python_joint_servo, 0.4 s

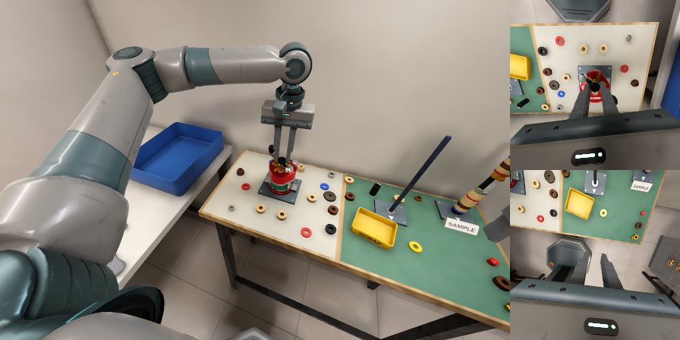R joints 120 52 -91 126 -62 98 71, 435 -246 1048, 0 0 -100, 8 -100 0, 29. L joints 103 36 -91 105 101 -93 -100, 584 167 947, 0 0 -100, -21 98 0, 24. Torso joints 588. Base. Camera 130 37 1320, 66 33 -67, 44 -90 0
right.servo_j([2.100, 0.916, -1.587, 2.198, -1.074, 1.702, 1.237])
right.gripper.move(0.029)
left.servo_j([1.792, 0.634, -1.597, 1.826, 1.763, -1.628, -1.740])
left.gripper.move(0.024)
torso.move(0.588)
base.move(0.000, 0.000, 0.000)

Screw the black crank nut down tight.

right.servo_j([2.103, 0.915, -1.585, 2.194, -1.070, 1.705, 1.235])
left.servo_j([1.758, 0.634, -1.543, 1.825, 1.745, -1.665, -2.792])
left.gripper.move(0.000)
torso.move(0.586)
